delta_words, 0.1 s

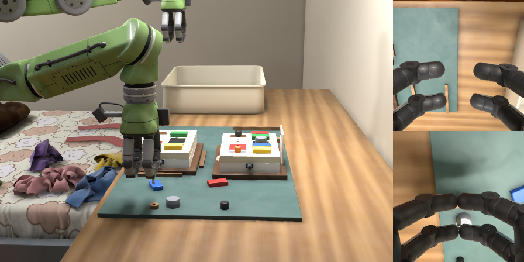R -107 359 971, 0 100 0, 9 0 100, 0, tips 18 -7 130, 18 7 130, -18 8 131, -18 -8 130. L -66 170 1576, 0 100 0, 10 0 99, 26, tips 18 21 131, 18 -21 131, -18 -20 130, -18 21 131. Base. Camera 430, 0 27 96, 100 2 0

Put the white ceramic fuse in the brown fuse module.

R left 1 up 23 away 40 tipaway 0 open 1t500504498i500494497m500493496r500507496 L right 0 tipaway 0 open 1i500500500m500500500r500500500 B500500500
